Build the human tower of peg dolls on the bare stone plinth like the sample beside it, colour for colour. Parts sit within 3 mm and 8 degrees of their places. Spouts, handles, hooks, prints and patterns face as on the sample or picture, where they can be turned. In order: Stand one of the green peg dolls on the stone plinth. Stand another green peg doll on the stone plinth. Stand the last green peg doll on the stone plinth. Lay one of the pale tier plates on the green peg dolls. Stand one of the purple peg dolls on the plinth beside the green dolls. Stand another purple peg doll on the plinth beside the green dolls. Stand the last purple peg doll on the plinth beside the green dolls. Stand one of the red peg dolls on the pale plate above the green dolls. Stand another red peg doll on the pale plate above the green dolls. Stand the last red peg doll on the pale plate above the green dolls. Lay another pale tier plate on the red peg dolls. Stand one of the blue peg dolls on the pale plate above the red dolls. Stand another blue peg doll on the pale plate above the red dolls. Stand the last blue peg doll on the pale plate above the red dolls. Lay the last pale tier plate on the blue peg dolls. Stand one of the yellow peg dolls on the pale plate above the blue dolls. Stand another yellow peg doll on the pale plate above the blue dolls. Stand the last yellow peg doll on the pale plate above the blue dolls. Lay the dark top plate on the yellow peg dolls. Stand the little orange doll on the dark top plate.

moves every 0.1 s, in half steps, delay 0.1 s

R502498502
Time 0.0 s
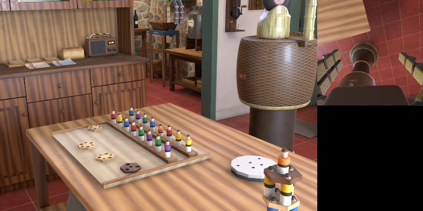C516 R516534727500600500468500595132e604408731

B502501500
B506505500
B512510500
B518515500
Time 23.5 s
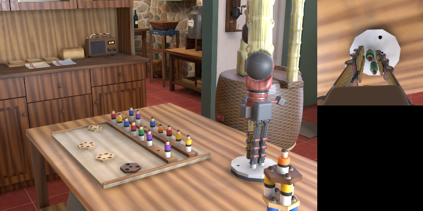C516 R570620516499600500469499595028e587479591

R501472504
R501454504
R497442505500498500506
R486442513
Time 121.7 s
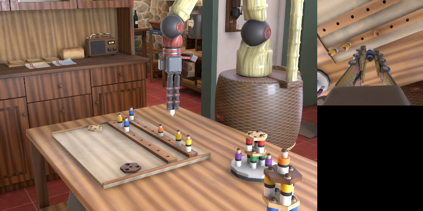C516 R511596582499600500479500598018e565455636

R584476428500496498500
R583478426498496498500
R582478429498496498500
R582476429498494498500
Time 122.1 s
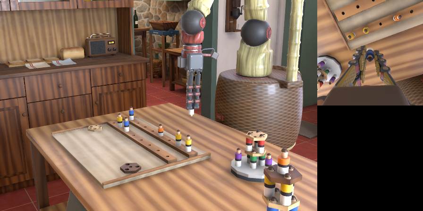C516 R528592566499600500477499597018e573453631

R583478426
R583478426500496498500
R583480426500496498500
R581478427498494498500
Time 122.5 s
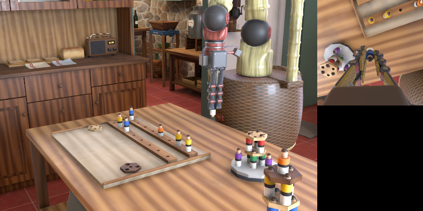C516 R545588551499600501473499596018e581453625

R582478429
R581478427498496500500
R584482428500496500500
R582482429500496498500
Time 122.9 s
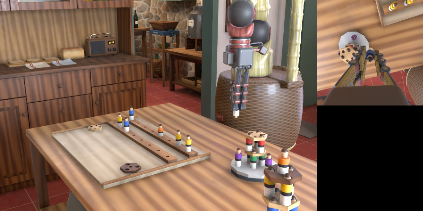C516 R561584536499600500470499595018e587454619

R573484436
R559488447498498498500
R542494465
R527498482
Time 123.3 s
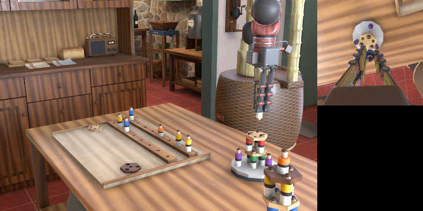C516 R575582523499600500469499595018e593457612

R511498494
hold
hold
R503498504
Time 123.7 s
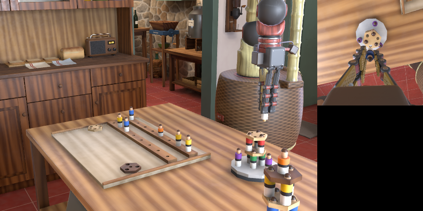C516 R577582521499600500469500595018e594458610

hold
hold
hold
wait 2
R501508504
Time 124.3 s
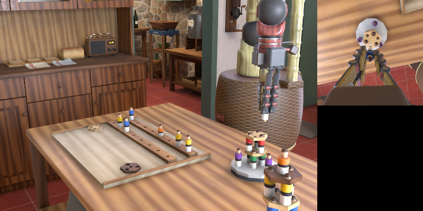C516 R578582521499600500469500595018e594458610

R503520504
R501538504
R500546502500500502500
R501540504
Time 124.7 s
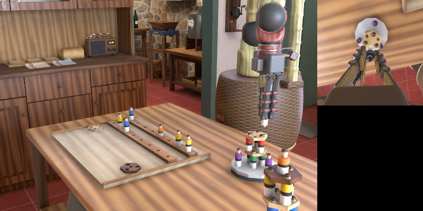C516 R577588521499600500469500595018e594460608

R502524502
R503514504
R501510506
R501504504
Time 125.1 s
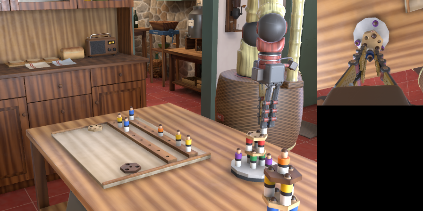C516 R578594521499600500469499595018e594463605

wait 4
R500496502
hold
hold
hold
R500496502500500500510
hold
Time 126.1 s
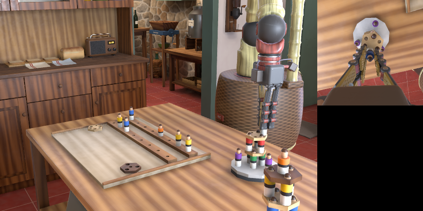C516 R577595521499600500469499595018e593463605

hold
hold
hold
hold
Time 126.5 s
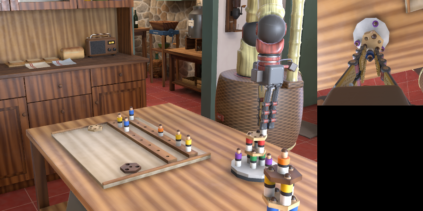C516 R577595521499600500469499595022e593464605

hold
hold
R501490504
R501480504
R500464502
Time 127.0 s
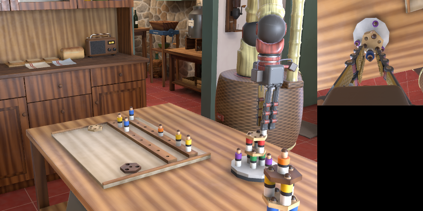C516 R577594521499600500469499595028e593463605

R503448504
R496444509500500500506
R481452518
R460468533
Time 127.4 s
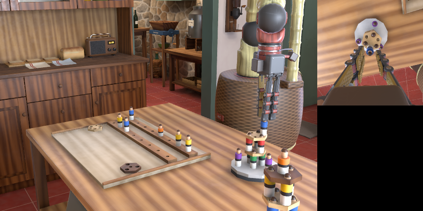C516 R577586521499600500469500595028e594459609

R436482547
R422492558
R413502566
R411510567
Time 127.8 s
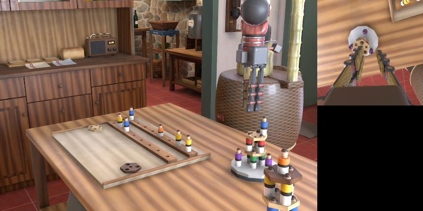C516 R565582530499600500469500595034e589456615

R412516569
R411516567
R411518567
R412518569
